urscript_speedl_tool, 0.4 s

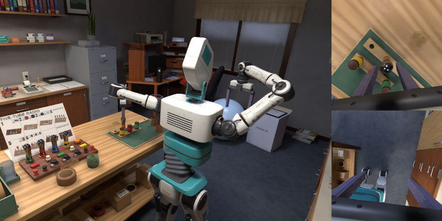R 476 478 1291, 0 100 0, 76 0 -65, 128. L -315 759 1689, 0 100 0, -19 0 98, 57. Base. Camera 884, 2 37 93, 100 -5 0

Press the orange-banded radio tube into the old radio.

speedl(in_tool([0.000, 0.000, 0.000, 0.00, 0.00, 0.00]), a=5) # right
rq_move(0) # right
speedl(in_tool([0.000, 0.001, 0.112, 0.00, 0.00, 0.00]), a=5) # left
rq_move(142) # left
set_base([0.000, 0.000, 0.000])
